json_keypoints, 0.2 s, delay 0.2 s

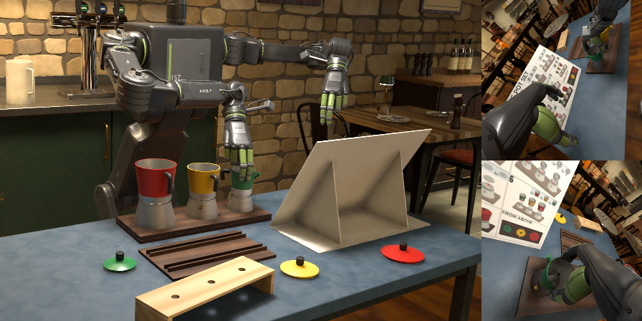R 469 -66 121, 1 1 -100, 88 -48 0, 58, tips 15 9 124, 24 82 126, 6 82 125, -10 43 56, -22 42 51. L 472 249 250, -1 1 -100, -64 77 1, 86, tips 15 4 124, 24 -97 125, 6 -97 125, -10 -40 66, -21 -39 59. Base. Camera 1649 -1083 567, -74 63 -26, 64 77 6
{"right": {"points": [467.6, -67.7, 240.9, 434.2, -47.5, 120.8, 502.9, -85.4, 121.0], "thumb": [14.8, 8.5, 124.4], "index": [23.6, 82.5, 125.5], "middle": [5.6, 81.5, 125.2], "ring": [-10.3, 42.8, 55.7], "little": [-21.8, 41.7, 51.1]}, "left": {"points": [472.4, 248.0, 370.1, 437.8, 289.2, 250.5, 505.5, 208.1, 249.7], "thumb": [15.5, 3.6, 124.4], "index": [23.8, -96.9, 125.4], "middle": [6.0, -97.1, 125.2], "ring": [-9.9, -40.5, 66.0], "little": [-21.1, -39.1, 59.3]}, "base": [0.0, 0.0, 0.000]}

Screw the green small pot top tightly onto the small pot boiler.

{"right": {"points": [468.4, -66.0, 239.9, 447.0, -43.0, 119.8, 490.8, -89.1, 120.0], "thumb": [18.8, 36.5, 120.4], "index": [22.3, 68.8, 124.3], "middle": [5.5, 68.8, 123.0], "ring": [-10.5, 43.3, 55.4], "little": [-21.5, 41.6, 51.1]}, "left": {"points": [472.5, 248.2, 370.2, 437.9, 289.4, 250.6, 505.7, 208.3, 249.8], "thumb": [15.4, 3.6, 124.4], "index": [23.8, -97.0, 125.4], "ring": [-9.9, -40.5, 66.2], "little": [-20.8, -39.1, 59.3]}, "base": [0.1, -0.2, 0.000]}
